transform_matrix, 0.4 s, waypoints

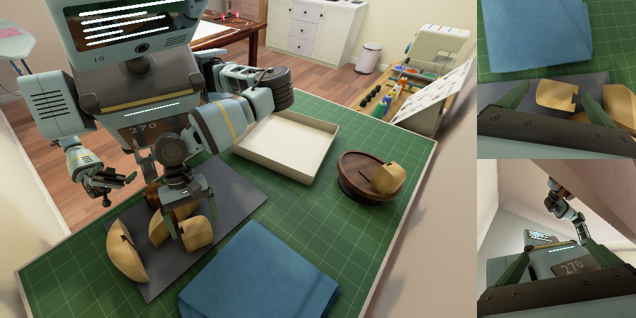R 186 -183 834, 44 57 69, 4 75 -66, 110. L 543 4 898, 47 0 -89, 0 -100 0, 100. Base. Camera 841 -10 1416, -64 30 -71, 43 90 -1
right matrix: 0.896 0.042 0.442 0.186 -0.319 0.754 0.575 -0.183 -0.309 -0.656 0.689 0.834; gripper: 0.110
left matrix: 0.885 -0.001 0.465 0.543 0.001 -1.000 -0.004 0.004 0.465 0.004 -0.885 0.898; gripper: 0.100
base: 0.000 0.000 0.000

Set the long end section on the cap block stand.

right matrix: 0.896 0.042 0.442 0.187 -0.319 0.754 0.574 -0.183 -0.309 -0.655 0.689 0.834
left matrix: 0.886 -0.009 0.464 0.542 -0.007 -1.000 -0.006 0.004 0.464 0.002 -0.886 0.859
